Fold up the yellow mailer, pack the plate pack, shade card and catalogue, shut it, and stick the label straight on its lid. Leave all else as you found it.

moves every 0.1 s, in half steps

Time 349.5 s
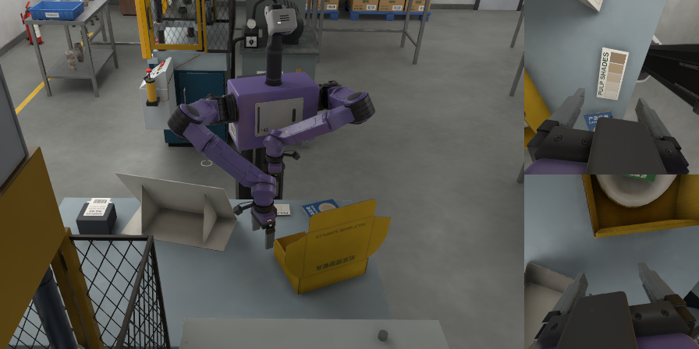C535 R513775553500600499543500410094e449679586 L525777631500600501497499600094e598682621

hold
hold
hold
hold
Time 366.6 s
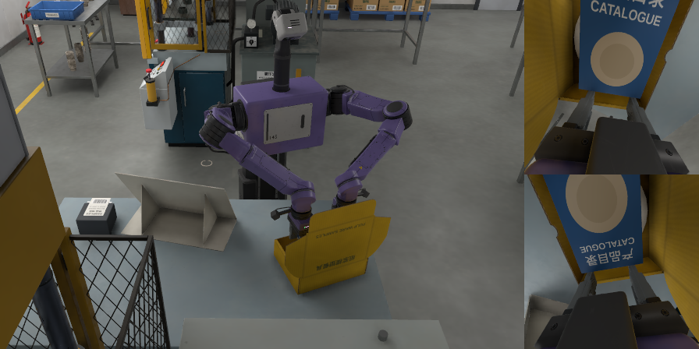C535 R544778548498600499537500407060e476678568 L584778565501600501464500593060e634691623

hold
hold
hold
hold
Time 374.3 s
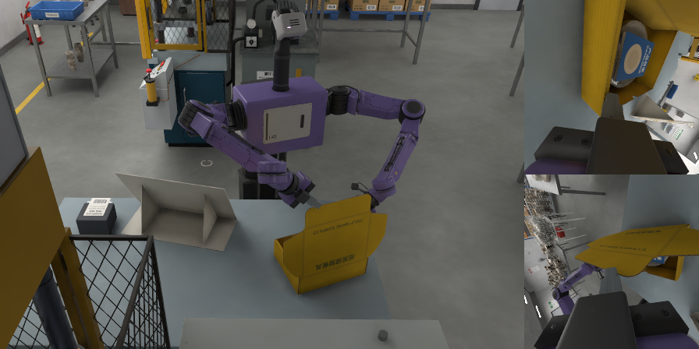C535 R554719530566571525435571473000e459668574 L588786579434570474435429474000e659705657

R483530541
R485536535e467504509
R487540529
R490546522 L499510502504500500500
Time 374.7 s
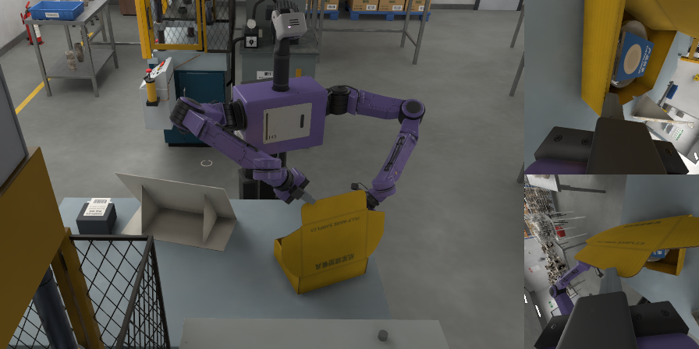C535 R551721537567570525435571473000e452668576 L588786579434570474434429475000e659705657

R492554516
R494562511
R495556507
R495556507
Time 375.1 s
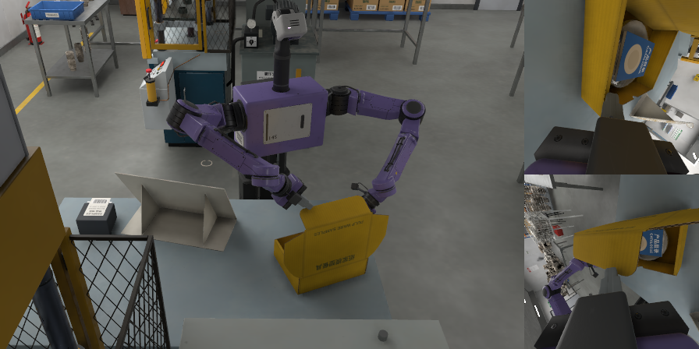C535 R550730540566571526435571474000e450670576 L588786579434570475435429474000e659705657

R497556503499502502500
R500556496494508500500
R503554491486514497500
R506550485483518494500
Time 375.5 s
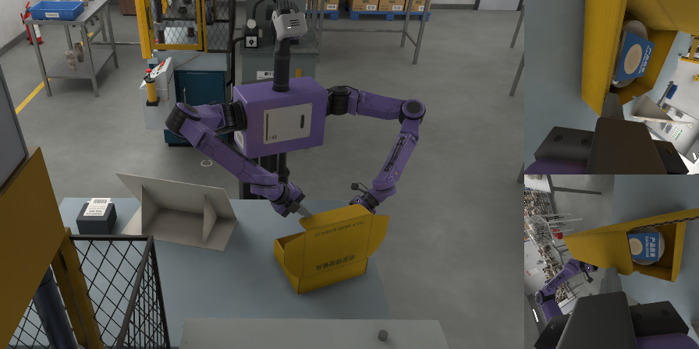C535 R550739541567571521434570474000e449672575 L588786579434570475435429474000e659705657

R507544481483518494500
R508538477483518494500
R508530477484518496500
R506520483
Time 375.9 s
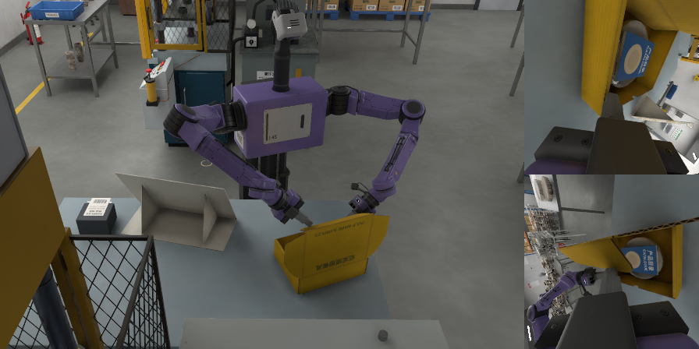C535 R552746538572569506434571473000e448673575 L588786579434570475435429474000e659705657

R503508492
R496494505506494502500
R490478515513486505500
R489462519519482507500
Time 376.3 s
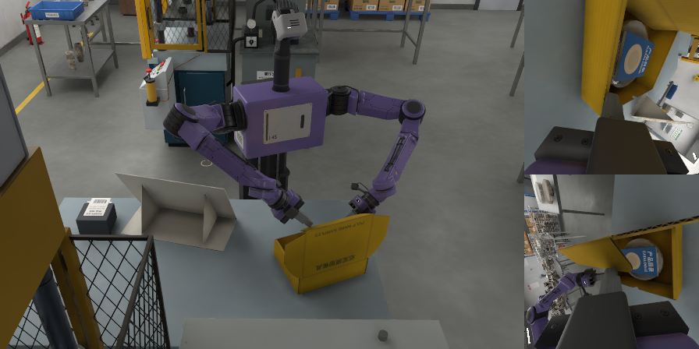C535 R551745538571570508434571473000e448673575 L588786579434570475435429474000e659705657

R489450517520480510500
R494442511518482509500
R497440501514484507500e515490499
R503438492
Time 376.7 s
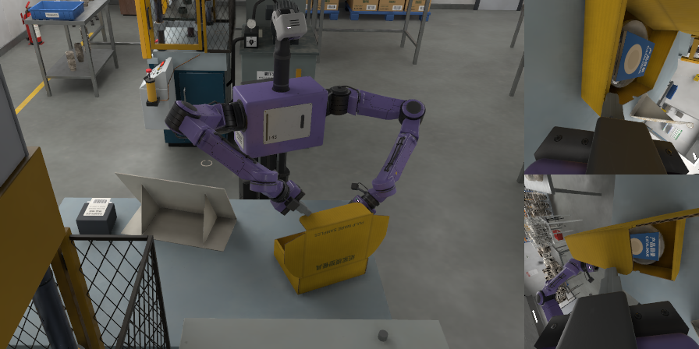C535 R550735541566571523434570474000e449671576 L588786579434570475435429474000e659705657

R506436485
R509438482
R509446482
R507466488
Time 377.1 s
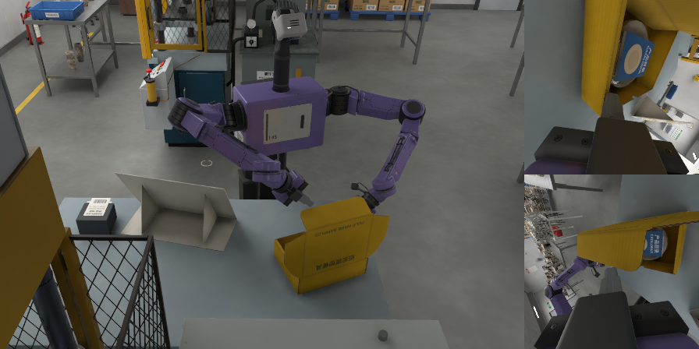C535 R551724538565571526434570473000e452668577 L588786579434570475435429474000e659705657

hold
hold
hold
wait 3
R501502496
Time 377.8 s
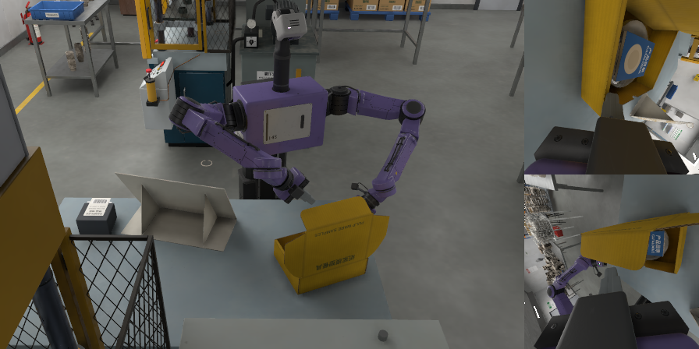C535 R551722538565571526434570473000e452667577 L588786579434570475435429474000e659705657

R502502494
hold
hold
hold
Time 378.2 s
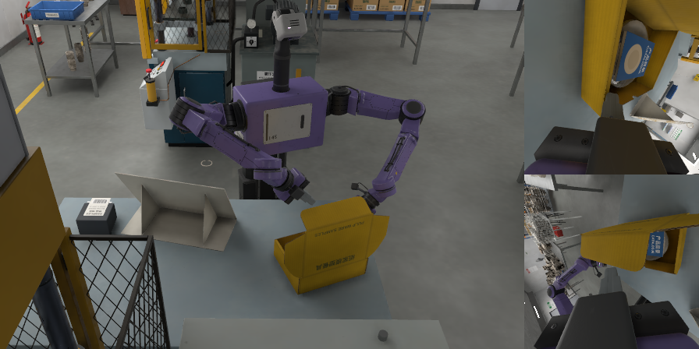C535 R551722537565571526434570473000e453667576 L588786579434570475435429474000e659705657

R471500485489486494500 L518484509488514493500
R440498471476474489500 L538462514472528490500
R418496461468466484500 L557446519456540486500
R414494462464464482500 L560444522451548484540
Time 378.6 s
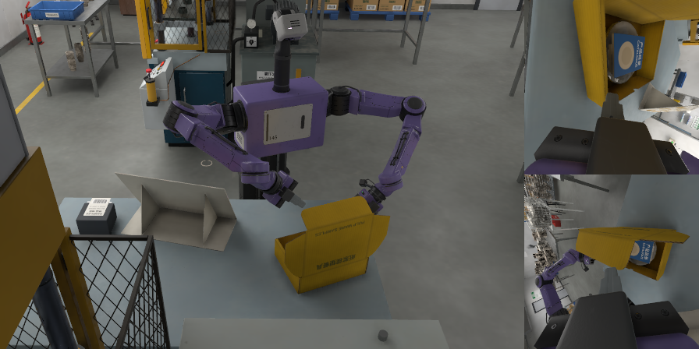C535 R541721532566570526445569454000e447670577 L595779581434570473428431499000e661704664

R413494464463464484500 L562444510447550482500
R420498464463464484500 L561442491447552482500
R436512459463462484500 L561436463449550483500
R456532458462460482500e493522495 L558430442451548484500e499500485
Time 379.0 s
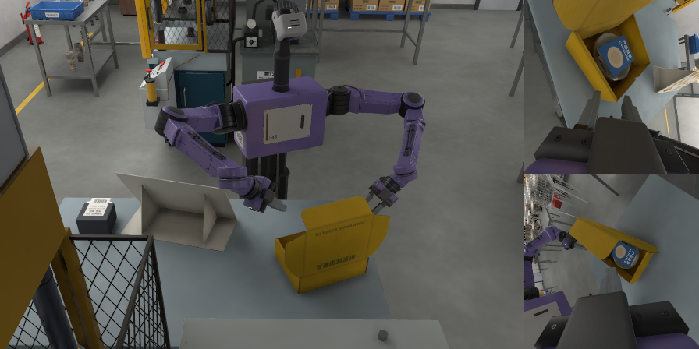C535 R527722525568569525466560427000e439676578 L606768579432568472428446544040e662704672

R473548458460458481500e500546483 L555426433452546485500
R482556461458458480500 L555426431452544485500
R484558462458458482500 L555426431452544485500
R486558463458458482500 L554424430452546485500
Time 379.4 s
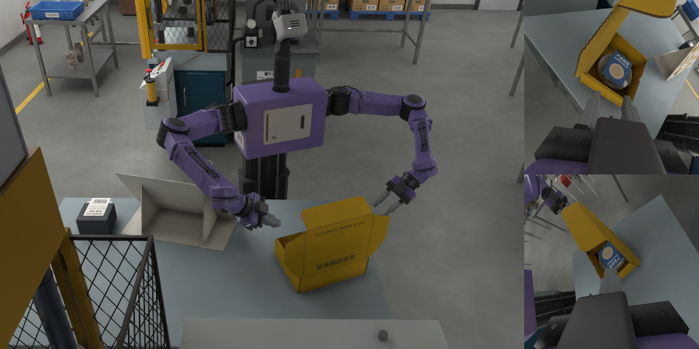C535 R524732518569567526495540409000e440684575 L616754566431566471441471576040e661703666

R487560461458458480500 L553424432452546485500
R487560461458456480500 L547428432452542485500
R487560461456458480500 L514444433464532489500
R488558464458460480500 L472466436477520492500
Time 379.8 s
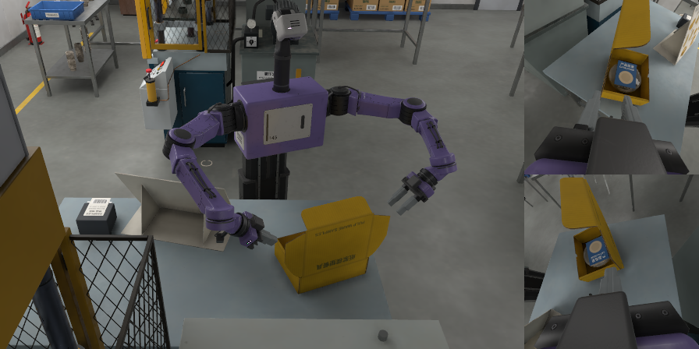C535 R521743511571565527524514404000e445692571 L623742554429564471461498592040e658702655

R496556475467468486500 L432490441489510496500
R506554485478478490500 L411506446e476506444
R520552499487488495500 L403526451e476512450
R523548506 L410538460e474516456
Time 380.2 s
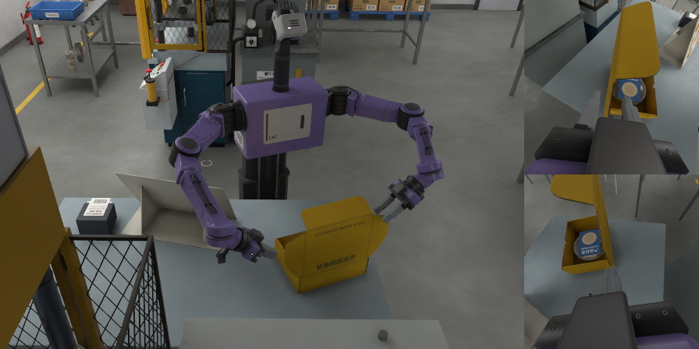C535 R523753508571565528538499407000e450698568 L607744544429564472464501593040e653702644

R521530508 L439534475e481516470
R509514505 Le492508486
L494504500
hold
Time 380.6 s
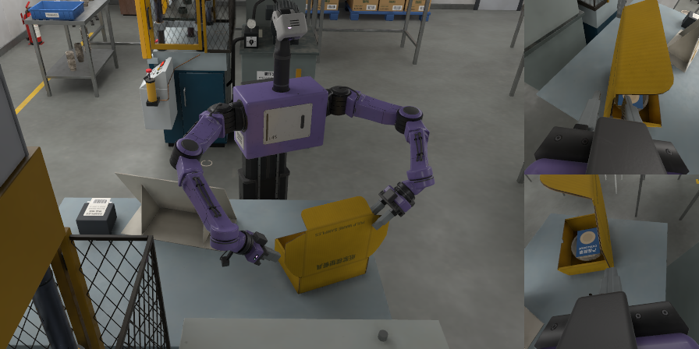C535 R524756509571565528538499407000e451700568 L601747542429564471464501593040e651704640

hold
hold
hold
R500498500 L501500498
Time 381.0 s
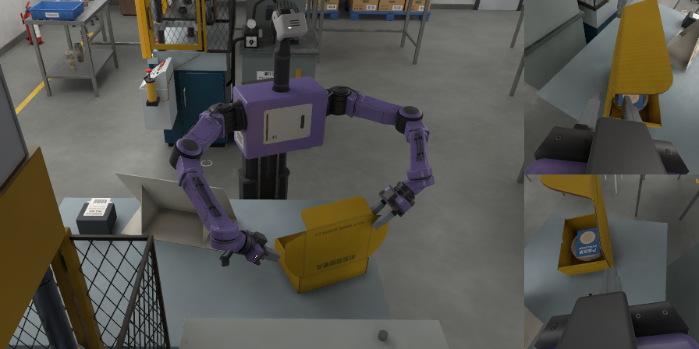C535 R524756509571565528537499407000e450700568 L601747542429564471463501593040e651704640

hold
hold
L498500499
hold
hold
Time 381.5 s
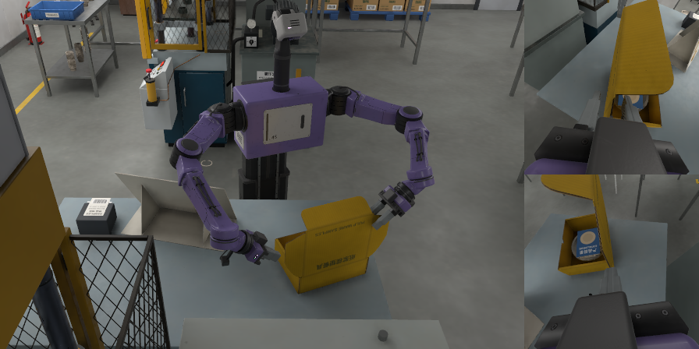C535 R524755509571565528537499407000e450700568 L601747541429564471463501593040e651704640

hold
R502500505 L487506500
R509500510 L477512498500500500460
R516500514 L477512498
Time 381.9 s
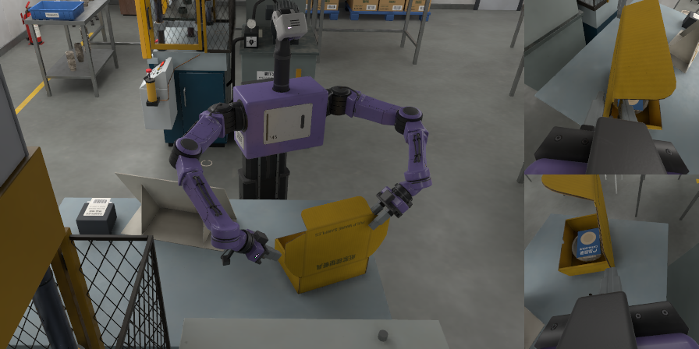C535 R525755510571565528537499407000e450699568 L599749541429564471464501593013e651704639

R522500515498502499500
R522500515
R517500511496500499500
R510500514
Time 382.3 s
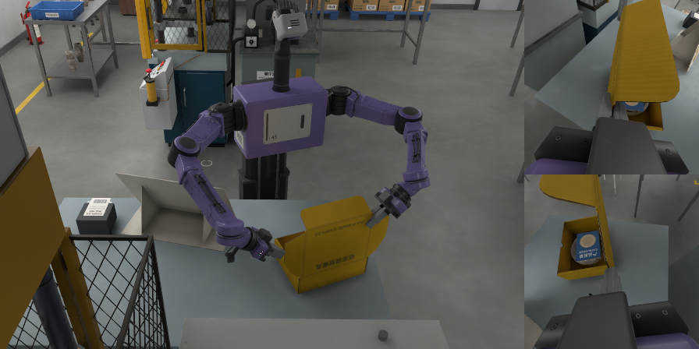C535 R528755512571565526537497407000e449698568 L598749541429564471463502593007e650704639

R506500524495500496500
R506502536
R506502547495500496500
R510502555 L494502500
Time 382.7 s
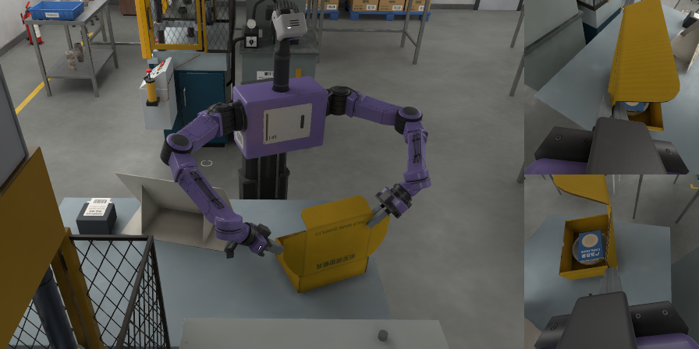C535 R528756518572565524536494407000e443697571 L599749541429564471463502593007e651704639

R513502556e466498517
R521502553502498501500e475500514
R528502546
R533500538504498501500
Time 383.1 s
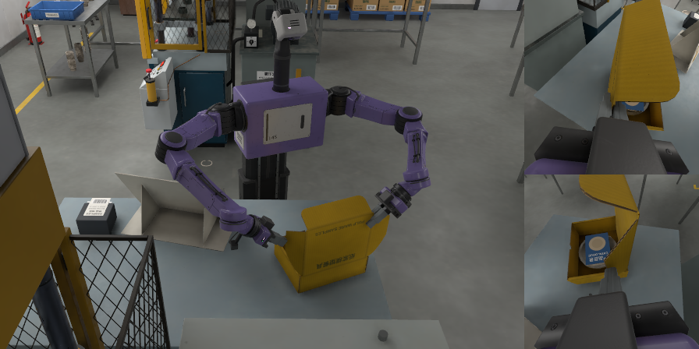C535 R531756527572565525537494407000e438697574 L599749541429564471463501593007e651704639

R535500528504500500500
R534500506506500500500
R529498485504500500524
R526498471 L496502499500502500500
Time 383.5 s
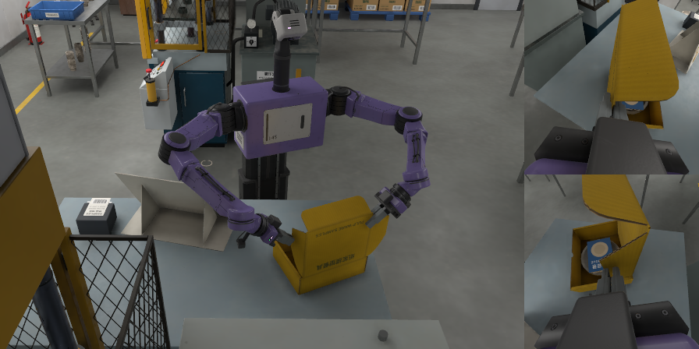C535 R536756528571565527537497407021e441696572 L598749541429564471463501593007e651704639

R524498469502500501540
R523500468500502500524
R522500470500502500526
R520498469
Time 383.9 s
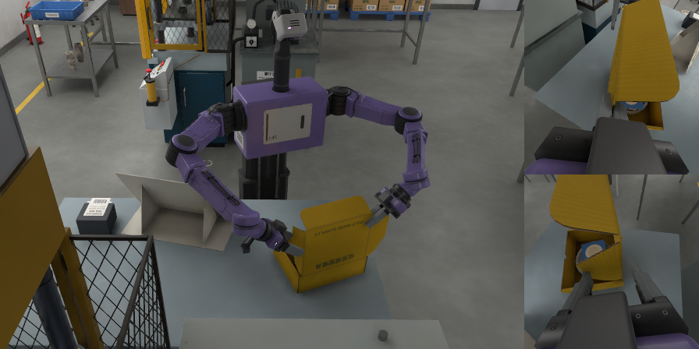C535 R540756522571565527537498407072e447697569 L598749541429564471464501593007e650704639

R519498473500500500521
hold
R509500493
R518500504
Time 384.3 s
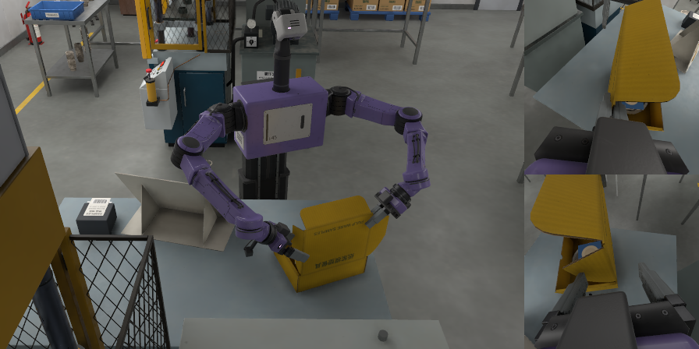C535 R542755520571565527538498407093e452698567 L598749541429564472464501593007e650704639

R530500516
R538502525
R535502528500502500476
R532500523
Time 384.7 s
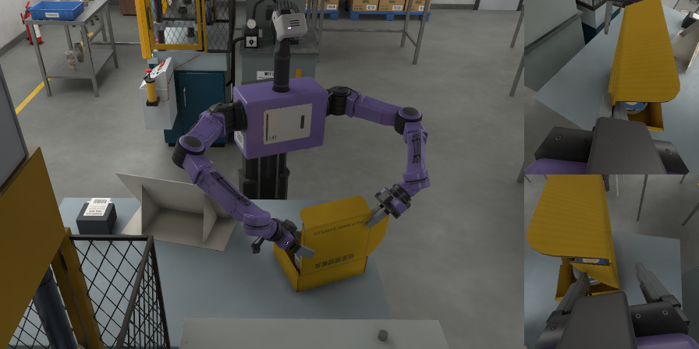C535 R548756524571565527537498407071e453697567 L598749541429564472464501593007e650704639

R529500513500502500460
R526500503
R521500495500500500477
R512500492
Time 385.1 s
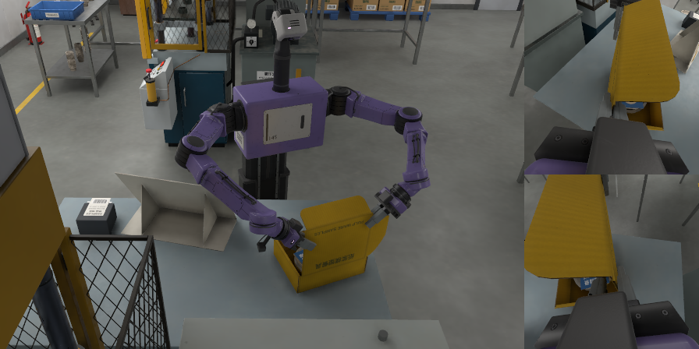C535 R552755524571565527537498407022e455696566 L598749541429564471464501593007e650704639

R505500491
R501500492
hold
R499500497500502500497
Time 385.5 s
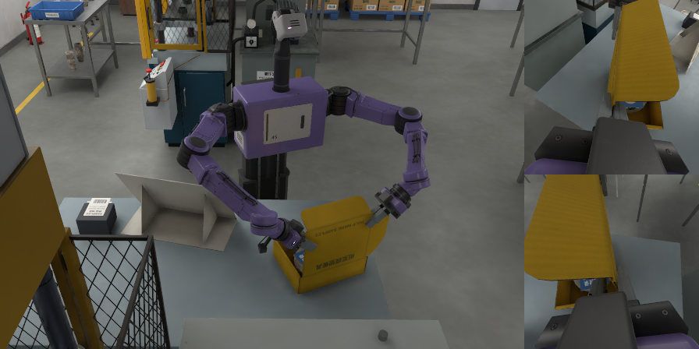C535 R552755523571565527538498407020e457697566 L598749541429564471464501593007e650704639

R501500498500502500490
R500500500500500500490
R501500498498500499493
R500500500498500499495
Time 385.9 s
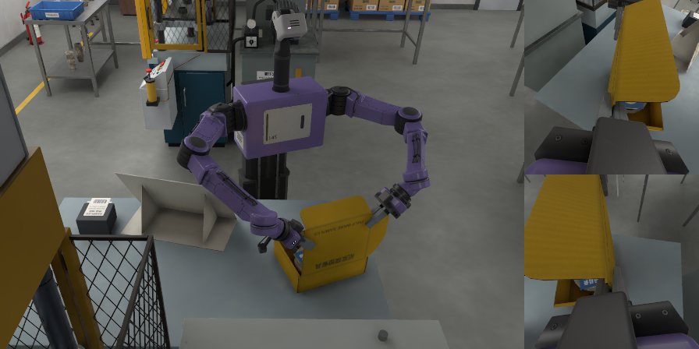C535 R552755524571565528538498408009e457697566 L598749541429564471464502593007e650704639

L500502500502500501519
hold
R501500496
hold
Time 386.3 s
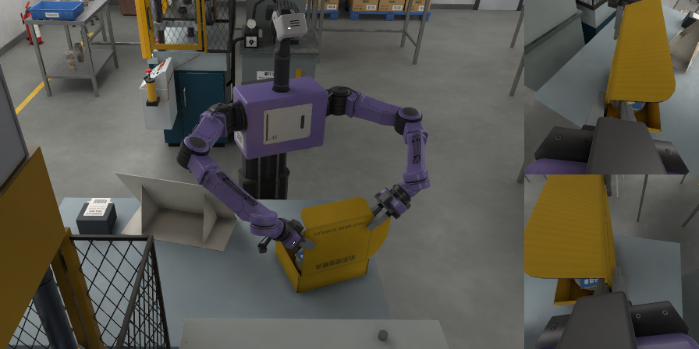C535 R552755523571565527538498407008e457697566 L598749541429564472464501593026e650704639

L506500502
R500500500500502500500 L538504512
L576512524
L605516534502500501500
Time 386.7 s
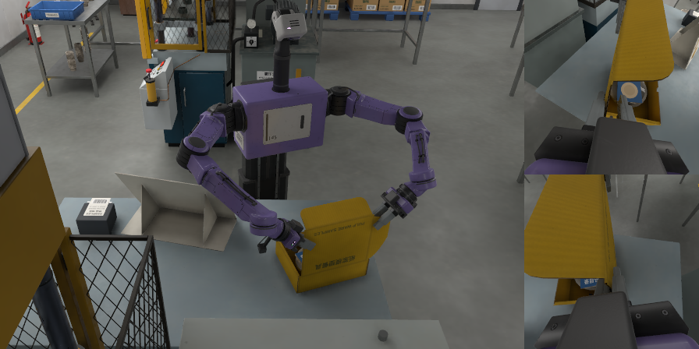C535 R552755523571565527537498407008e457697566 L606750543429564472464501593026e652704641

L612518537
L609522538502500501500e517516530
L599526537
L567520527
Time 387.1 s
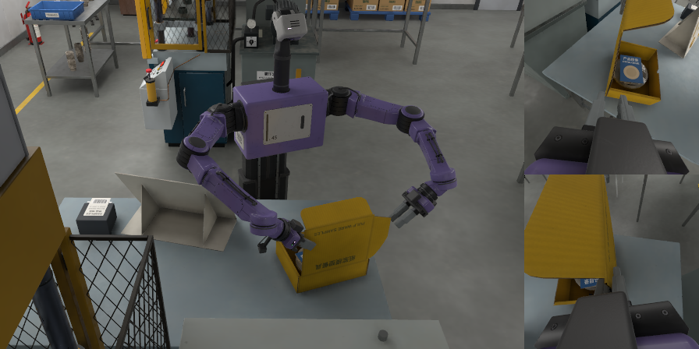C535 R552755523571565527537498407008e456697566 L626754550429564472464500593026e655707648

L531510514
hold
hold
L498500499500500500474
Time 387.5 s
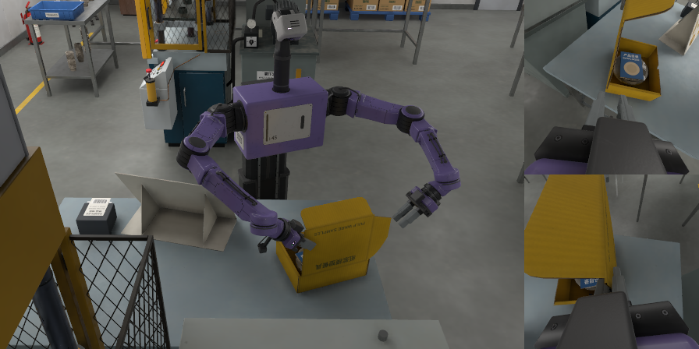C535 R552755523571565527537498407008e457697566 L628755551429564472464500593026e656707649

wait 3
L500500500
hold
hold
L488500481500506500500
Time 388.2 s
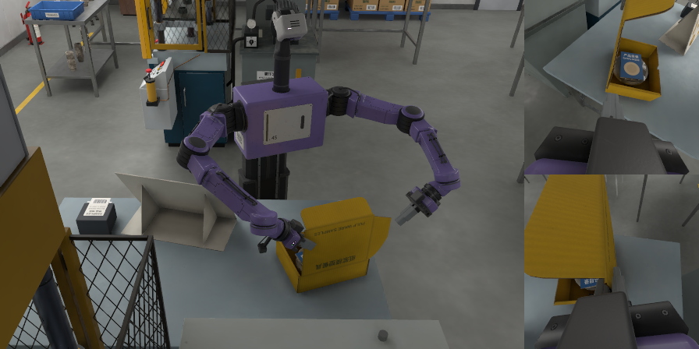C535 R552755523571565527537498407008e456697566 L628755551428564472464500593000e656707649

L476500466500510500500
L470500465500510500500
L473500481
L479500494498502499500
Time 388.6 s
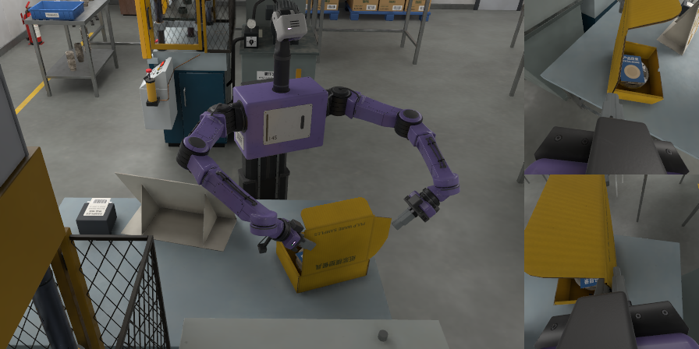C535 R552755523571565527537498407008e456697566 L623755546427564476469500595000e652708642

L483500500496500499500
L486500508494500498500
L482500515494500498500
L476500525494500498500
